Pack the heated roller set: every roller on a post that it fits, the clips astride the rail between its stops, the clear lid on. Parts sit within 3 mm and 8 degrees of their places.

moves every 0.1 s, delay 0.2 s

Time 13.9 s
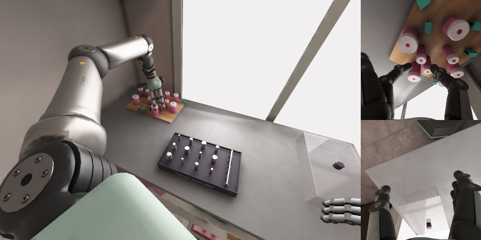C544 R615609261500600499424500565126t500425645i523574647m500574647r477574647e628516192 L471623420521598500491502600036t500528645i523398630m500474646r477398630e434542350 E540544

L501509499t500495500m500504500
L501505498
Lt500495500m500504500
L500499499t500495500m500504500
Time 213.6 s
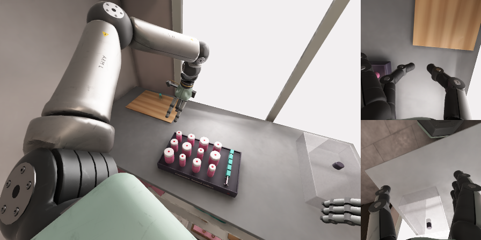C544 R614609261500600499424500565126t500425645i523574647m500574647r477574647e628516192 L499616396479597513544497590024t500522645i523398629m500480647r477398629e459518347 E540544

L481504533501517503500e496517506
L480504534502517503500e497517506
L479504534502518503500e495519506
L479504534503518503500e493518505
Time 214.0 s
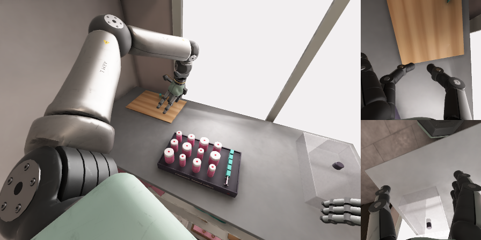C543 R615609261500600500424500565126t500425645i523574647m500574647r477574647e628516192 L491618411479596519566500575024t500522645i523398629m500480647r477398629e456524350 E540544

L478504535503517503500e496518505
L478504537503517503500e498521505
L478504538503518503500e500522505
L477504539503518503500e503521504
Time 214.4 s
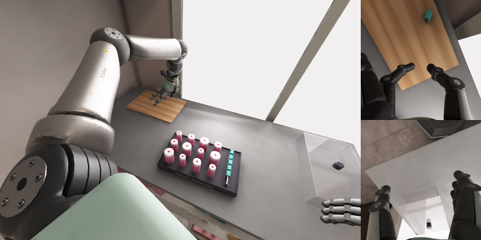C544 R615609261500600500424500565126t500425645i523574647m500574647r477574647e628516192 L481621429481594528585502553024t500522645i523398629m500480647r477398629e453534352 E540544

L476505540503517502500e508523504
L476507539503516502500e516525504
L481510531503513502500e522526503
L488511521502509501500e523522503
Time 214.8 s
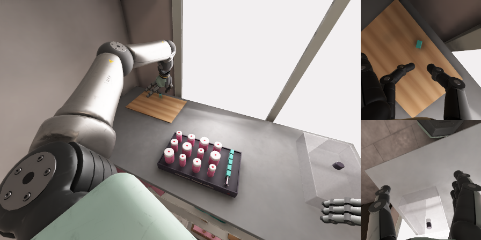C544 R615609261500600499424500565126t500425645i523574647m500574647r477574647e628516192 L472623445485593535595504532024t500522645i523398629m500480647r477398629e454541354 E540544

L495507509e516513501
L499500501501501500500e508507500
L500498498
L499499498501500500500
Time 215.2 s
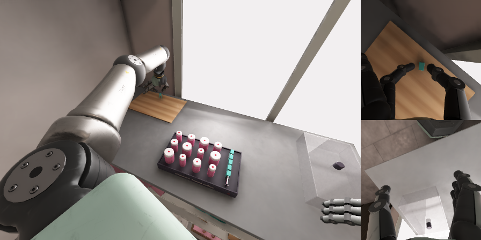C544 R614608261500600499424500565126t500425645i523574647m500574647r477574647e628515191 L466627455488592538598505518024t500522645i523398629m500480647r477398629e461549354 E540544

hold
hold
hold
hold
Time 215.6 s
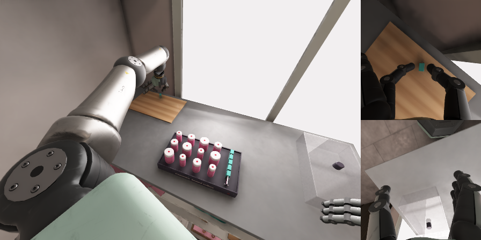C544 R615609261500600499424500565126t500425645i523574647m500574647r477574647e628516192 L466628456488591539598505518024t500522645i523398629m500480647r477398629e461550354 E540544

L500497496
L501496495
hold
L501498497
hold
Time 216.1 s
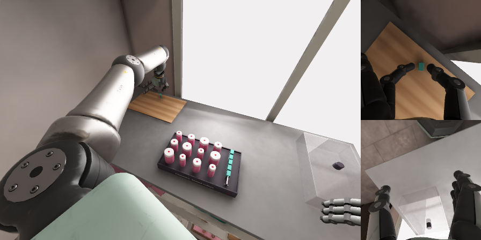C544 R615609261500600499424500565126t500425645i523574647m500574647r477574647e628516192 L467627455489591539598505518024t500522645i523398629m500480647r477398629e459548354 E540544

L500499497
hold
L499503497
L499510496500501500500
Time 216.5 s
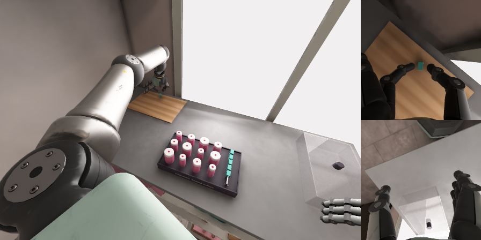C544 R615609261500600499424500565126t500425645i523574647m500574647r477574647e628516192 L467627455488591539598505518024t500522645i523398629m500480647r477398629e459548354 E540544

L499515496
L499516498t500499500m500501500
L500513498t500496500m500504500
L500508498t500495500m500505500
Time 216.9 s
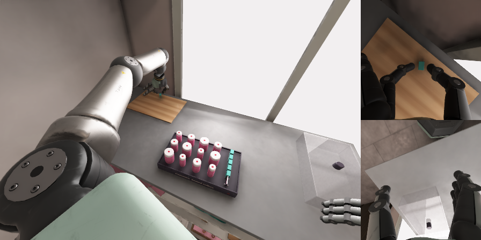C544 R615609261500600499424500565126t500425645i523574647m500574647r477574647e628516192 L466631454489591539598505517024t500522645i523398629m500480647r477398629e458550354 E540544

L500503498t500495500m500505500
Lt500495500m500505500
Lt500495500m500505500
Lt500495500m500505500
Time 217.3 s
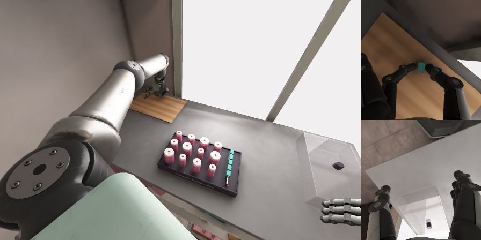C544 R615609261500600499424500565126t500425645i523574647m500574647r477574647e628516192 L466636454489591539598505517015t500517645i523398629m500484647r477398629e459553354 E540544

Lt500499500m500501500
Lt500494498i500501501m500510496r500502502
Lt500489495i500504504m500518491r500505504
L501492496t500485493i500508506m500523488r500506505
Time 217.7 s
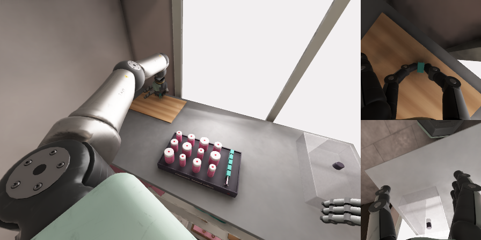C544 R615609261500600499424500565126t500425645i523574647m500574647r477574647e628516192 L466636455489591539598505517011t500515645i523398629m500486647r477398629e459553354 E540544

L502484494i500508506m500521489r500506505
L508482482499496498500i500506505m500522490r500506505
L517484468497490497500i500507504r500507505
L521486460497486496500t500486494i500507504r500507505
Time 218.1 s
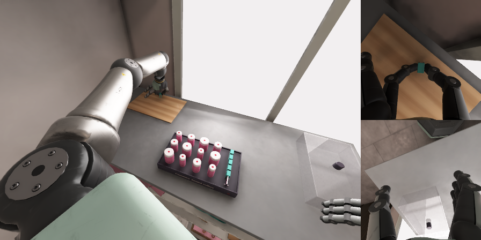C544 R615609261500600499424500565126t500425645i523574647m500574647r477574647e628516191 L467633454489591539598505517008t500514645i523404635m500488646r477403634e457550354 E540544

L522489459496485496500i500507504r500507504
L521491460496484496500i500507504r500507504
L522491461496483496500i500507504r500507504
L521492461496482496500i500507504r500507504
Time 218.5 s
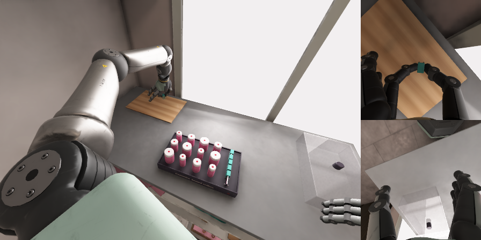C543 R615609261500600499424500565126t500425645i523574647m500574647r477574647e628516192 L475628439487594533594501535008t500514645i523412640m500488646r477410639e448544353 E540544

L521492461495482496500i500507503r500507503e508490500
L519492463495482497500e511484499
L520492463496482498500e513483499
L520492463496482498500e514484499
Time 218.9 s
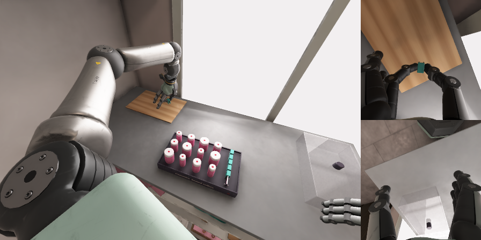C544 R615609261500600499424500565126t500425645i523574647m500574647r477574647e628516192 L485624420485596523580498561007t500514645i523421644m500488646r477420644e447538352 E540544

L519492464496482498500e514484498
L518493465496481499500e516485498
L518493465496481499500e518482497
L518493465496481500500e518482496
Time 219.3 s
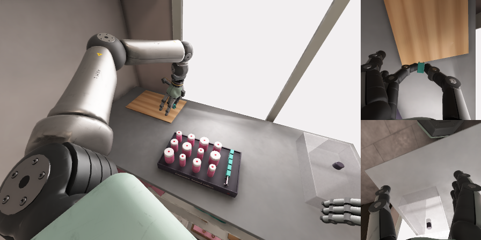C544 R615609261500600499424500565126t500425645i523574647m500574647r477574647e628516192 L492621407483597515563499578007t500514645i523423645m500488646r477422644e450533352 E540544

L518492465497481500500e519484496
L518493466497481501500e519484495
L518493466497481501500e520487496
L518493466497481501500e519488496
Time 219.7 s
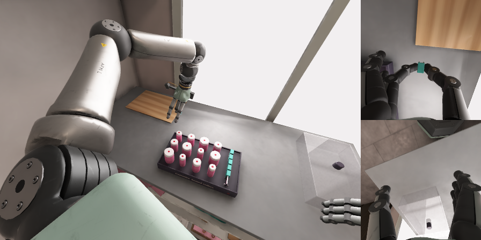C543 R615609261500600499424500565126t500425645i523574647m500574647r477574647e628516192 L501618390480598504535503594007t500514645i523423645m500488646r477422644e458523350 E540544

L518493466497481502500e519490495
L517493466497481503500e520491495
L517493467497481503500e519492495
L518492467497481503500e520489493
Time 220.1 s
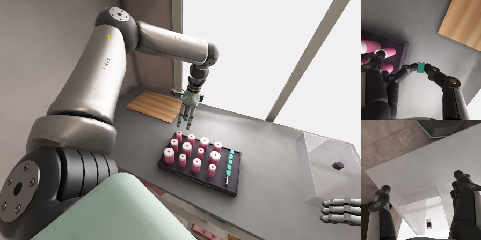C543 R615609261500600499424500565126t500425645i523574647m500574647r477574647e628516192 L509616376478597494507507600007t500514645i523423645m500488646r477422644e465518348 E540544

L516493467497482504500e519491493
L517493466498482504500e519491493
L517493467498482504500e519492493
L517493467498482505500e518497495
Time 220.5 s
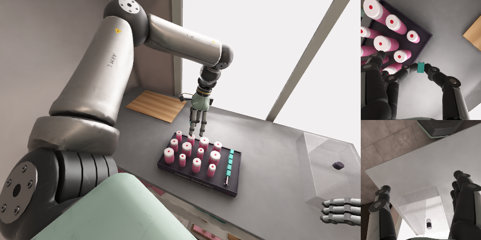C543 R614609261500600499424500565126t500425645i523574647m500574647r477574647e628516192 L516613363476596486482510598007t500514645i523423645m500488646r477422644e471515345 E540544

L517494466498483505500e519497494
L517494466498483506500e519497494
L517493467498483506500e518498494
L516494468498484506500e518497493
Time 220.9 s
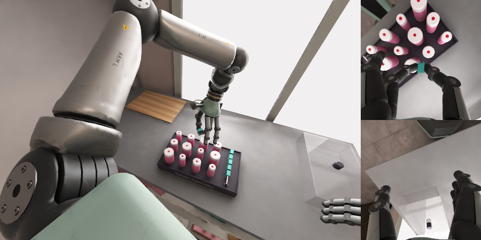C543 R614609261500600499424500565126t500425645i523574647m500574647r477574647e628516192 L525610347473593476453509588007t500514645i523423645m500488646r477422644e480511342 E540544

L516494467499484506500e517499494
L517493467499484507500e516503496
L517494467498485507500e517502494
L517495467498486507500e517502494
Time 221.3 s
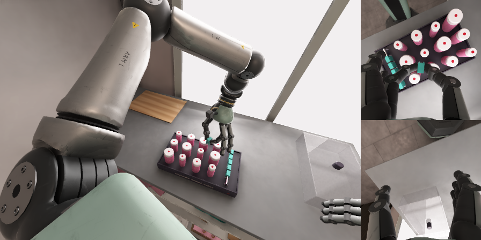C543 R614609261500600499424500565126t500425645i523574647m500574647r477574647e628516192 L531608334472591469435506576007t500514645i523423645m500488646r477422644e484511340 E540544

L516497467499486507500e516506497
L516502467499486507500
L516507469499487507500
L514516472499487507500
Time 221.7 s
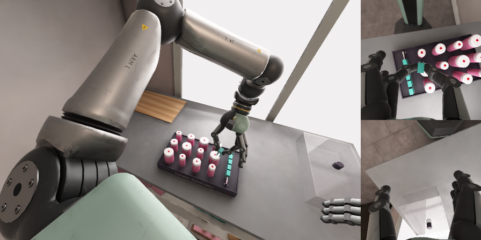C543 R614609261500600500424500565126t500425645i523574647m500574647r477574647e628516192 L540606318470586460418498557007t500514645i523423645m500488646r477422644e492514338 E540544

L511524477499488507500
L507528484499490506500
L503527492500493504500
L500517497500496502500
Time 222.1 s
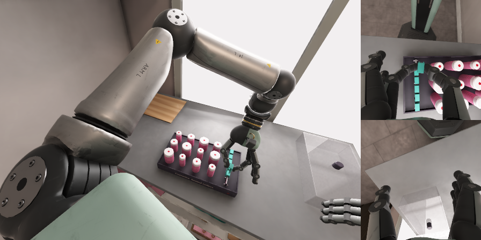C543 R614609261500600500424500565126t500425645i523574647m500574647r477574647e628516192 L546613308468583454410490543007t500514645i523423645m500488646r477422644e498522339 E540544

L499506499
hold
hold
hold
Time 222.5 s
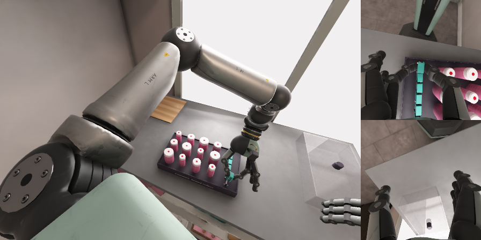C543 R614609261500600500424500565126t500425645i523574647m500574647r477574647e628516192 L547620306468581451408486537007t500514645i523423645m500488646r477422644e501528340 E540544

hold
L498500500
L497500501
L497500502
L498500501
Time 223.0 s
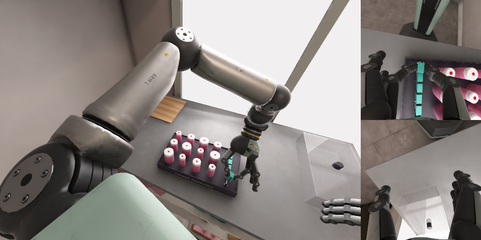C543 R614609261500600500424500565126t500425645i523574647m500574647r477574647e628516192 L547621306468581452408486537007t500514645i523423645m500488646r477422644e500528341 E540544

hold
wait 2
L499500500500499499500
L499501500500499498500
L499502499500500497500
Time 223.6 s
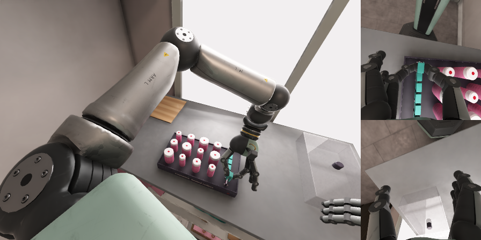C543 R614609261500600500424500565126t500425645i523574647m500574647r477574647e628516192 L547621306468581452408486537007t500514645i523423645m500488646r477422644e500528341 E540544

L499503499500500497500
L499506499
L498509499
L498510500
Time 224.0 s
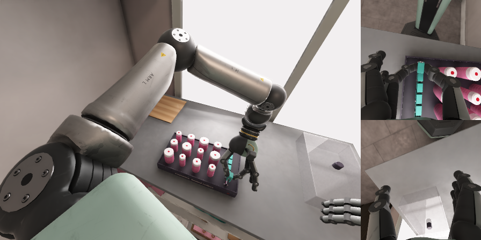C543 R614609261500600500424500565126t500425645i523574647m500574647r477574647e628516192 L547622306471583451407489536007t500514645i523423645m500488646r477422644e498530342 E540544

L499509501
L499507502
L500505503
L500503502
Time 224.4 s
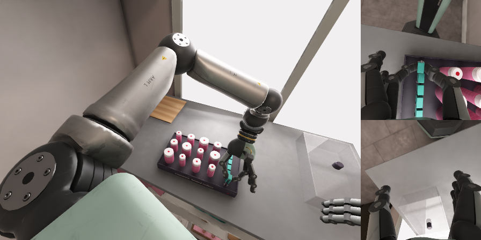C543 R614609261500600500424500565126t500425645i523574647m500574647r477574647e628516192 L547626306471582451407489536007t500514645i523423645m500488646r477422644e499533343 E540544

L499503500501500499500
L497504498507500497500e496496501
L497505496512500495500t500489495m500516493r500501501e494494501
L497504495512499495500t500496499m500506498r500501500e494494501
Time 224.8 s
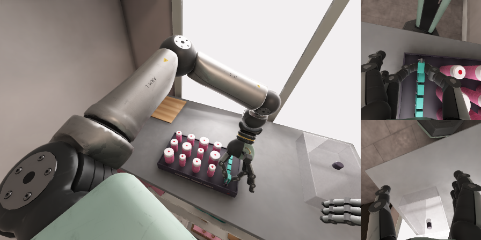C543 R614609261500600500424500565126t500425645i523574647m500574647r477574647e628516192 L547628307472583452407489536007t500514645i523423645m500488646r477422644e498532343 E540544

L497503496510499496500t500501500m500499500r500500499
L498501498r500500499
L499500499502500499500m500499500r500499500
Lt500500499m500499500
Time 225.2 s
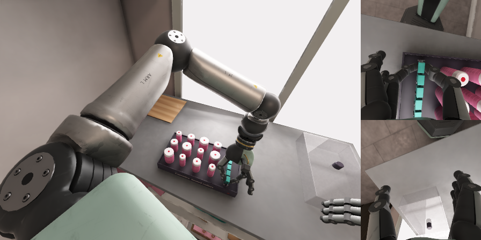C543 R614609261500600500424500565126t500425645i523574647m500574647r477574647e628516192 L546630306477591466407489534010t500515645i523423645m500487646r477423644e496530344 E540544

Lt500503500i500498499m500497500r500498500
Lt500505500i500491495m500494500r500491496
Lt500506500i500486493m500495500r500484491
Lt500503500i500482490r500484490
